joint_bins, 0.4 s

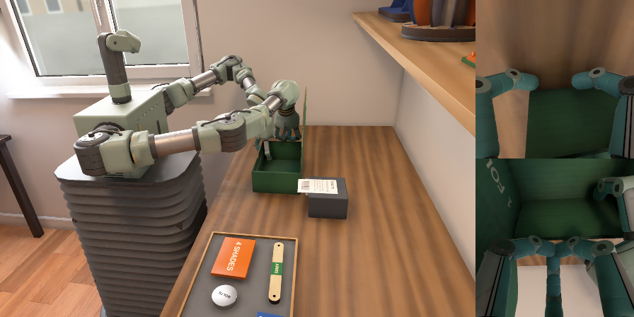R joints 92 -14 -78 51 -113 90 73, 538 246 94, 2 43 -90, -83 51 23, 0, tips 0 -6 132, 3 3 132, -7 2 133. L joints 110 51 -118 119 -118 82 74, 469 258 10, 17 0 -99, 85 51 15, 45, tips 0 31 134, 26 -16 133, -26 -15 133. Torso joints 244. Base. Camera 596 -934 622, -19 87 -46, 98 18 -7

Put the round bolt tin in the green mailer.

150 151 124 171 123 158 189 31 128 128 127 128 128 128 128 128 128 127 126 129 125 131 126 119 81 128 127 127 128 129 128 128 128 128 128 128 128 128
